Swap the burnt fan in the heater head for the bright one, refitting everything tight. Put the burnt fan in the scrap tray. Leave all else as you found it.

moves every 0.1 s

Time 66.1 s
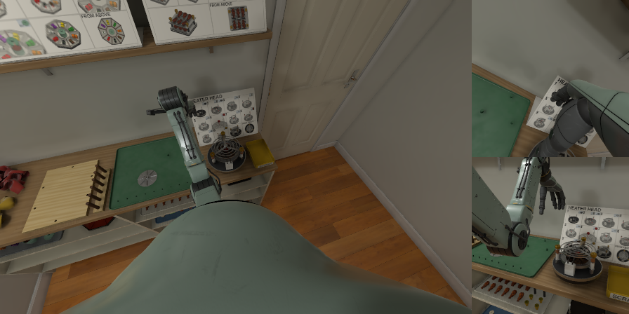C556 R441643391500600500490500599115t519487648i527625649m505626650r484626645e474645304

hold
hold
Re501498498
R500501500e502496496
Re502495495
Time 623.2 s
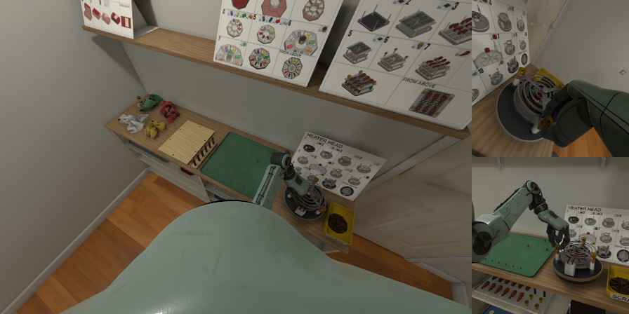C556 R579703328500600500586500449016t519537648i531572650m508571649r486551567e513666266

R500500500500490500500t499500500i500501500m500501500
R499500500500480500500t500499500
R500500500501470500500i500501500m500501500
R500500500501463500500t500499500i500501500m500501500
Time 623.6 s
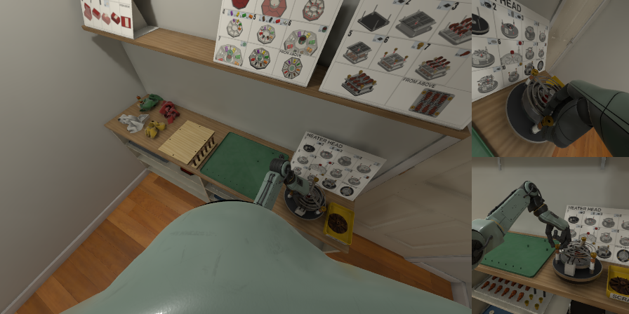C556 R579703328500600500598500483020t519535648i531573650m508573650r486551567e510668259

R500500500500462500500t500498500i500502500m500502500
R500500500500463500500t500495500i500507500m500507500r500499502
R500500500501465500500t500494500i499507500m500508500r500499506
R500500500501468500500t500497500i500505500m500505500r500498509
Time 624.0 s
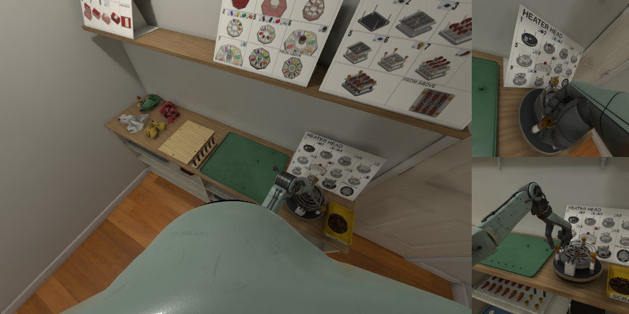C556 R579703328500600499593501537032t519530648i531580650m508581650r487550571e505669248

R500500499501469499500t500501500r500498508
R500499499501469500500r500499506
R500500499501469500500
R500500500501470500500r500500502
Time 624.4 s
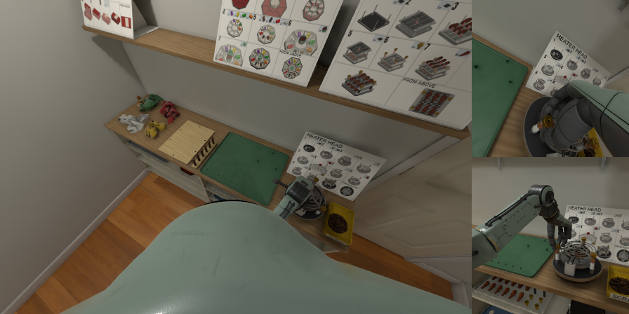C556 R579703328501600500566500575031t519531648i531581650m508581650r487549579e503670245

R500501500501470500500
R501500500500469501500
R501500500500468501500
R501500500500466500500
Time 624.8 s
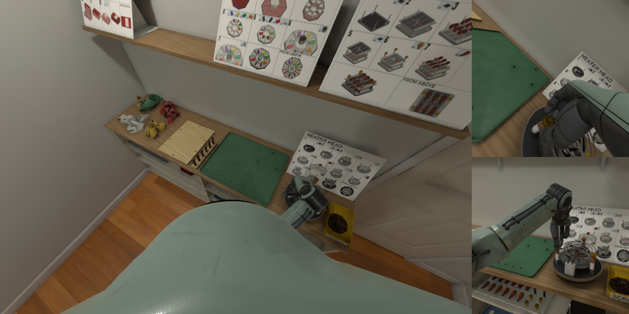C556 R579703328501600500524500597031t519531648i531581650m508581650r487548579e508669248

R500500500500464500500
R500500500500462501500
R500500500499461501500
R501499500499461501500
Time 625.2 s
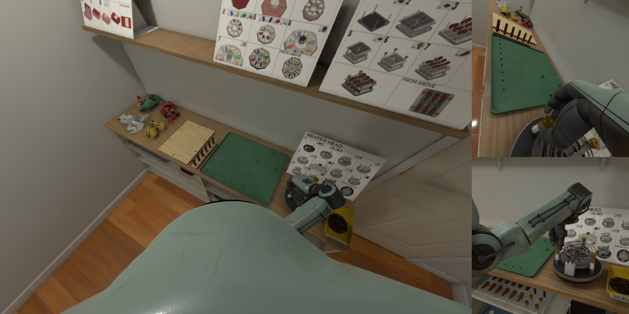C556 R579703328501600501466500594031t519531648i531581650m508581650r487548579e521667256

R500499500499465501500
R500500500499473501500
R500500500499484501500
hold
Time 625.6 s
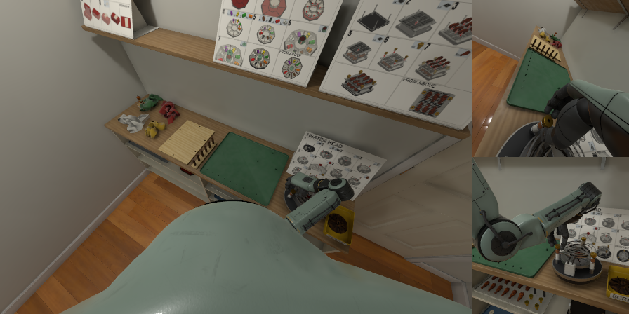C556 R579703328500600500437500577031t519531648i531581650m508581650r487548579e531663262

hold
R500499500500500500500
R500500500
hold
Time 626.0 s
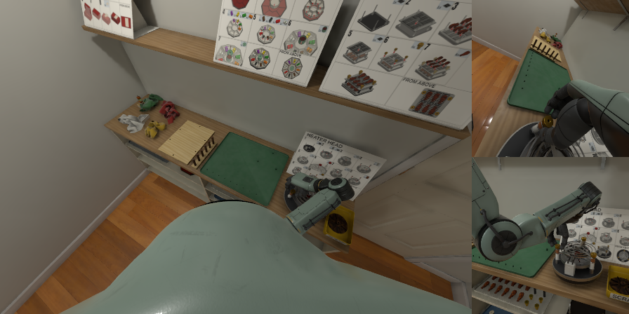C556 R579703328500600500437500577031t519531648i531581650m508581650r487548579e532663263

Rt500504500i500496500m500496500
Rm500495500
Rt500504500i500496500
Rt500503500i500496500m501495500
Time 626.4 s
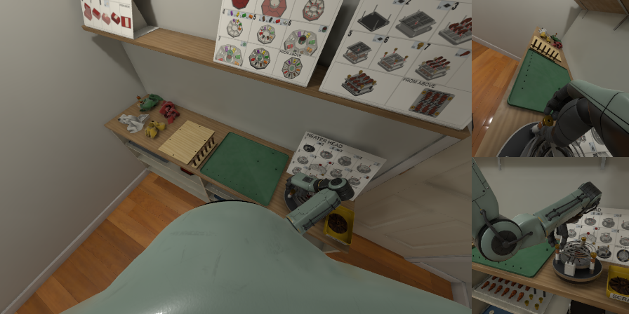C556 R579703328500600500437500577023t519535648i531577650m508576650r487548579e532663262

R500500500500501500500t500503500i500496500m501495500
Rt500498500i500496500m500495500
Ri500495500m500501500
R500500500500501500500i500495500m500501499
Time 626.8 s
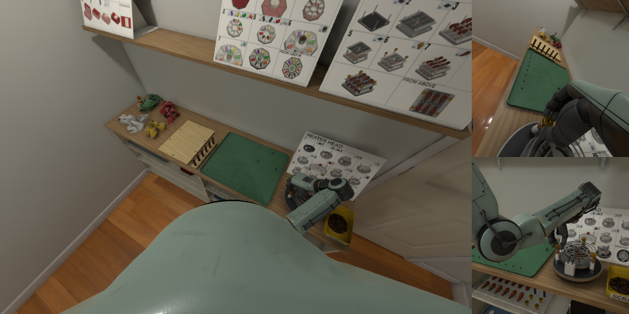C556 R579703328500600500437500578021t519534649i531572650m508574650r487548579e532663262

R500500500500509500500t500503500i499499500m500497499
R500500499500519500500t501509499i499498499m500494499r500500498
R500500499500528500500t501510498m499494498r500500496
R500500499500535500500t501509498i499496498m499494498
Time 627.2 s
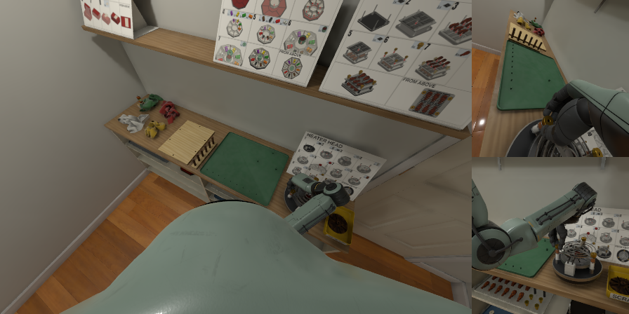C556 R579703328499600500466500594017t519537648i531572650m508573650r487548576e525666258

R499500500500539500500t501509497i499495498m499494497r500500496
R499500500500540499500t501510497i499494497m500493497r500500497
R500500500500538499500t502512497i499494498r500500497
R500499500500535499500r500501497
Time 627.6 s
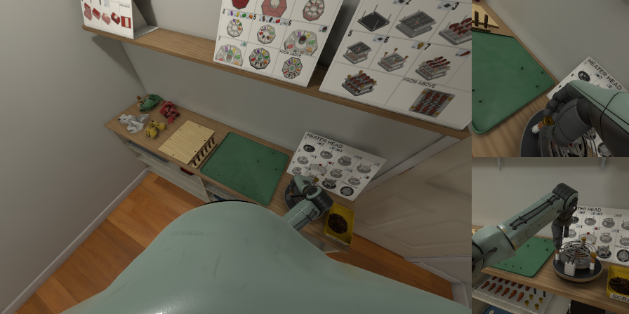C556 R579703328499600500524501597016t519537648i531572649m508572649r487549573e512669250

R499499500500533499500r500501497
R499500500501532499500r500501497
R500500500501531499500
R500500500500530499500r500501498
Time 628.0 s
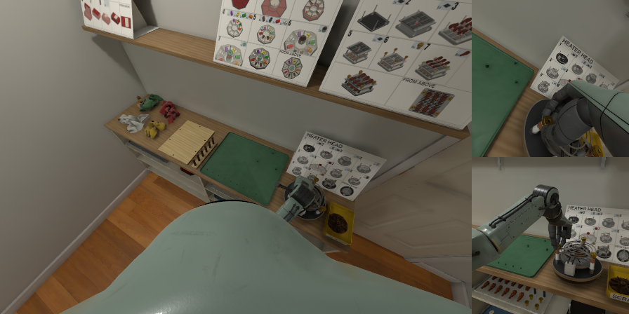C556 R579703328500600500566500575016t519537648i531572649m508572649r487550569e504670245

R500500500500530500500
R500500500500531500500
R500500500499531500500r500501499
R500500500499531500500
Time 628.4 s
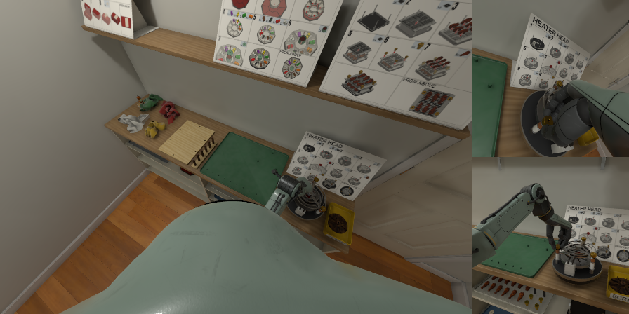C556 R579703328500600500593500537016t519537648i531572649m508572649r486551568e503670246

R500500500500533500500
R500500501500535500500
R500500501499537500500
R500500501499538500500
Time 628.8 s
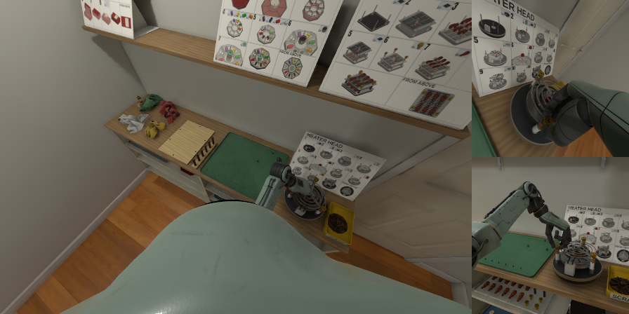C556 R579703328500600500599500483016t519537648i531572649m508572649r486551567e508669254

R500500500499535500500
R500500500500529501500
R500500500500519501500
hold
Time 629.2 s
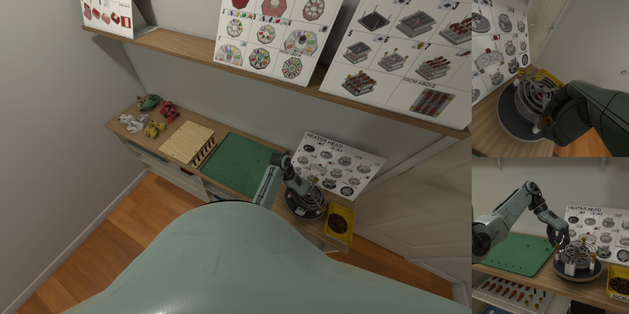C556 R579703328501600500586500449016t519537648i531572649m508572649r486551567e512667265

hold
hold
Rt501505499i499497499m500497499
R500500500500498500500t500499500i500501500m500501500
R500500500500490500500
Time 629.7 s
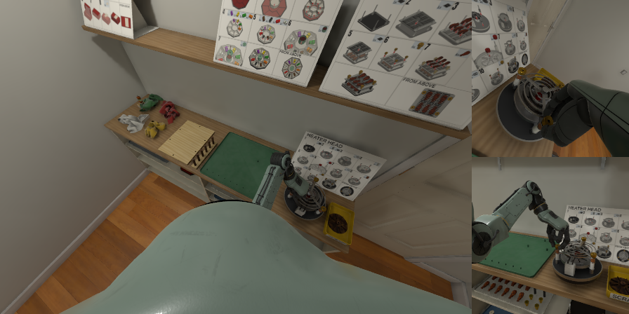C556 R579703328500600500587500450017t519536649i531572650m508572650r486551567e513667265

R500500500500480500500i500501500m500501500
R500500500500470500500t500499500i500501500m500501500
R500500500500463500500t500499500i500502500m500502500
R500500500500462500500t500495500i500506500m500506500r500499501
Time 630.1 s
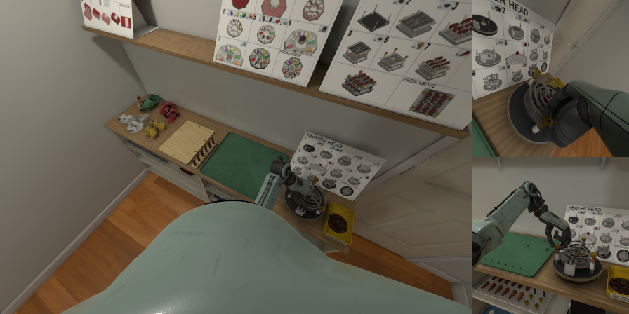C556 R579703329500600499599500490021t519534649i531574650m508574650r486551567e508669255

R500500500501463500500t500495500i500506500m500507500r500498506
R500500499501465500500t500497500r500497508
R500500499501468499500m500502500r500498508
R500500500501469500500t500501500r500499506
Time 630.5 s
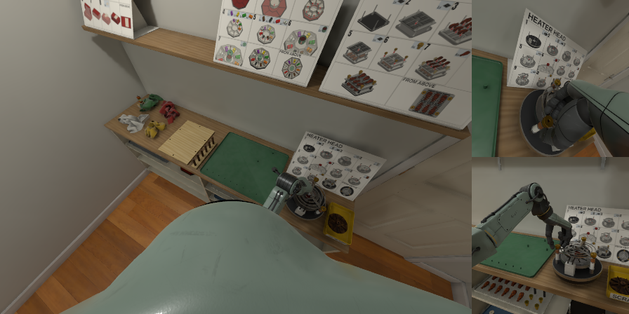C556 R579703328500600499591500542031t519530649i531580650m508581650r487548575e504670246

R500500500501469500500r500500504
R500500499501469500500
R500500499501470500500
R500500500500470500500r500500501
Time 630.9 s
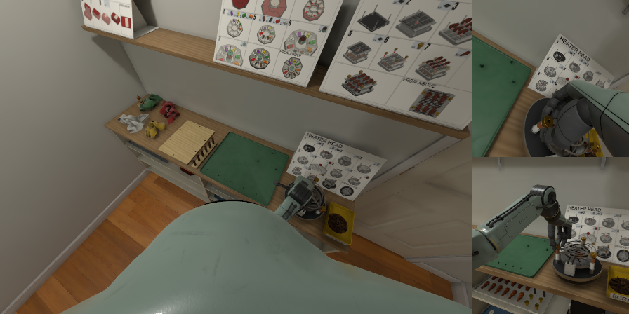C556 R579703328501600500562500579031t519531649i531580650m508581650r487548579e504670245

R500501500500469501500
R500500500500468501500
R501500500500467501500
R501500500500464500500
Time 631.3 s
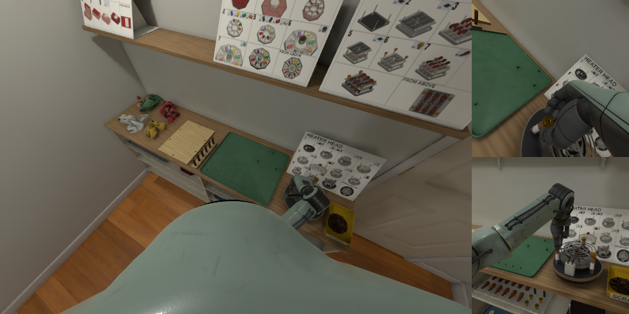C556 R579703328500600500517500598031t519531649i531580650m508581650r487548580e511669250

R500500500500462500500
R500500500499461501500
R501499500499460501500
R500499500499465501500
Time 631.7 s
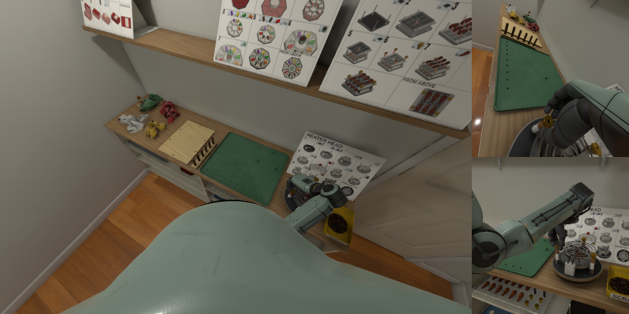C556 R579703329501600501459500591031t519531649i531580650m508581650r487548580e525666258

R500500500499473501500
R500500500499484501500
R499499500499494501500
hold
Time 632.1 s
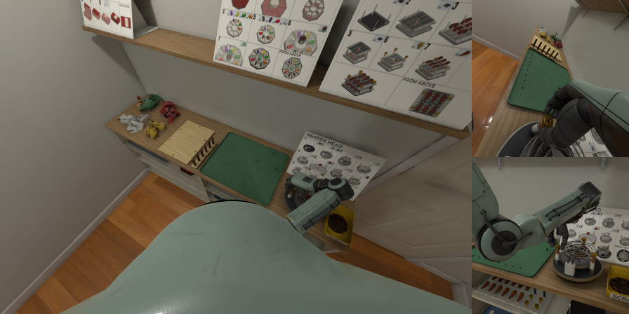C556 R579703328500600500436500577031t519531649i531580650m508581650r487548580e532663262

hold
Rt500501500m500499500
Rt500505500i500496500m500496500
Rm500495500
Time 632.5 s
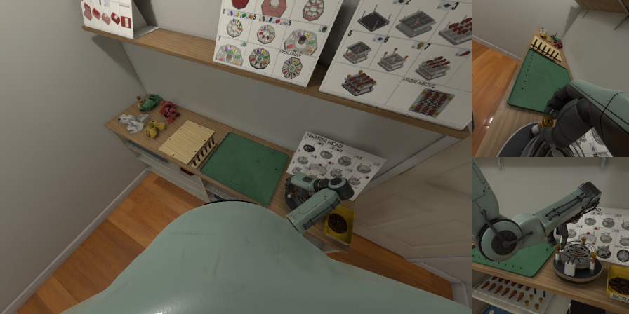C556 R579703328500600500437500577026t519534649i531578650m508579650r487548580e532663263

R500500500500501500500t500505500i499496500m500495500
Rt500499500i499496500m500495500
Ri500496500m500495500
R500500500i500496500m500495500
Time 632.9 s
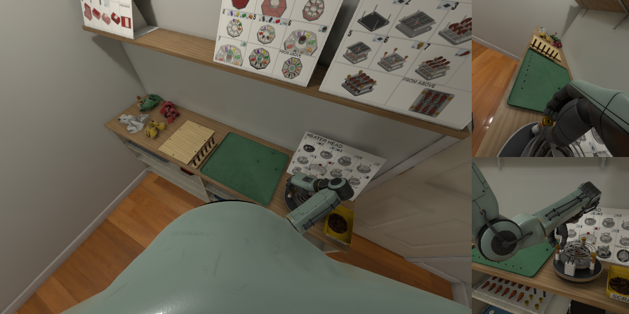C556 R579703329500600500437500578021t519534649i531574650m508573650r487548580e532663263

R500500500500502500500i500496500m500501500
R500500499500511500500t500502500i499500500m500499500
R500500499500521500500t501507498i500498499m500497498r500500499
R500500499500530500500t501512497i499496498m500494497r500500496
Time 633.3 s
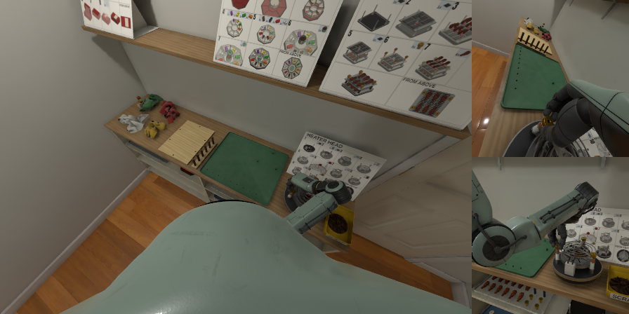C556 R579703328500600500456500590018t520536648i531573650m508573650r487548579e528665260

R500500499500536499500t501514497i499494498m500492497
R500500500500539499500t501512497i499494498r500500496
R499500500501539499500r500500497
R500500500501537499500r500500497
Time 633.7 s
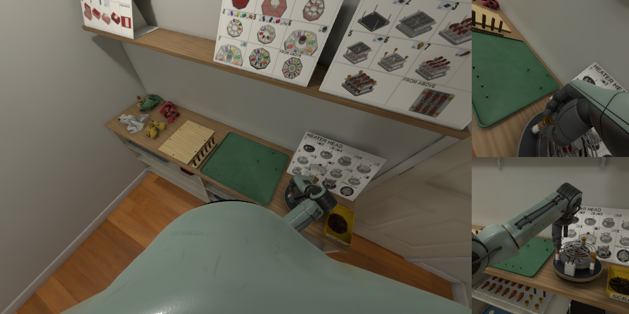C556 R579703328500600500513500599016t519537648i531572649m508573650r487548574e514668252

R500500500500536500500t502511497r500501497
R500500500500534500500m499492497r500501497
R500500500500531499500
R499500500500530499500r500501497
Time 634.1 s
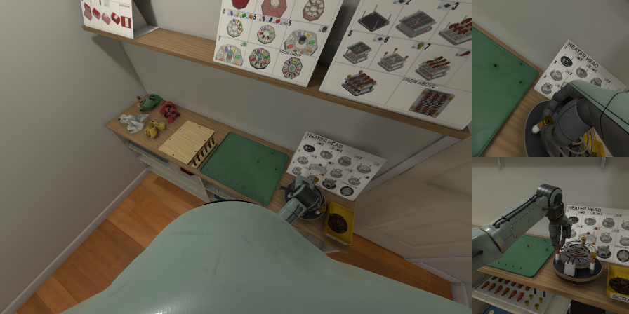C556 R579703328499600500559501581016t519537648i531572649m507572650r487549571e505669246

R499500500500530499500
R500500500500530499500
R500500500500531499500t502511497m500494497r500501498
R500500500500531500500
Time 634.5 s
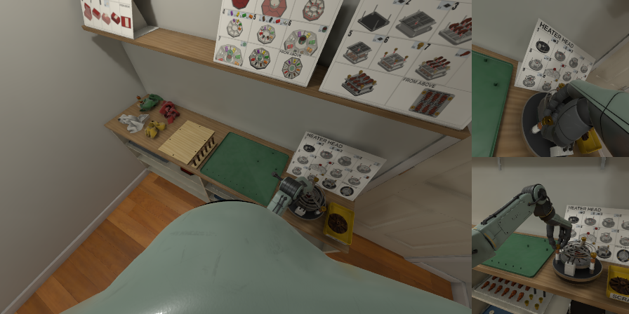C556 R579703328500600500589500545015t519537648i531572649m507571650r486551568e503670245

R500500500500532500500
R500500500500533500500
R500500500500535500500
R500500500499537500500
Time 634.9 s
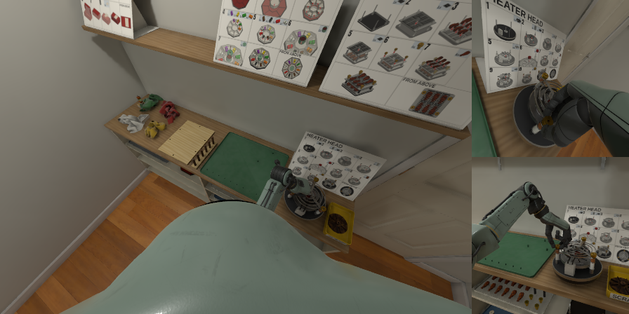C556 R579703328501600501600499495016t519537648i531572649m507571649r486551567e506669252

R500501500499538501500
R500500500500534501500
R500500500499527501500
R500500500499516501500
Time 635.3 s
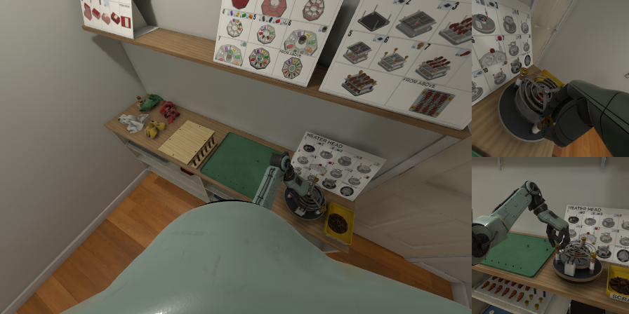C556 R579703328500600500587500451016t519537648i531572649m507571649r486551567e512667264

R500500500
R500500500500501500500t502510497m500495498r500501500
Rt502507498i499496499m500497499
hold
Rt501506499i499497499
Rt500503499i500498499m500499499
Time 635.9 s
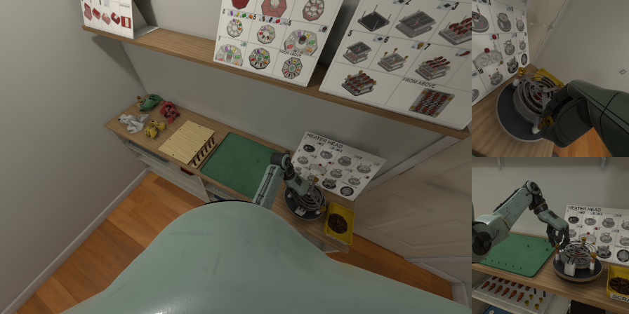C556 R579703328500600500586500449016t519537648i531572649m507571650r486552567e513666266

R500500500500499500500t500501500i500500499m500500499
R500500500500491500500t500499500i500501500m500501500
R500500500500482500500
R500500500500472500500t500499500i500501500m500501500
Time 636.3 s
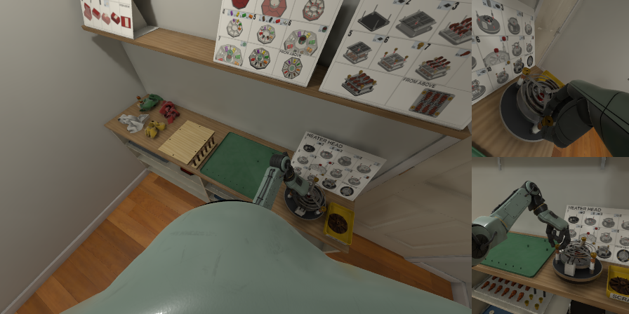C556 R579703328500600500592500461019t519535648i531573649m507573650r486552567e511667262

R500500500500464500500t500498500i500502500m500502500
R500500500500462500500t500495500i500506500m500506500r500499502
R500500499501463500500t500494500i500506500m500508500r500497507
R500500499501465500500t500497500m501506500r500497508
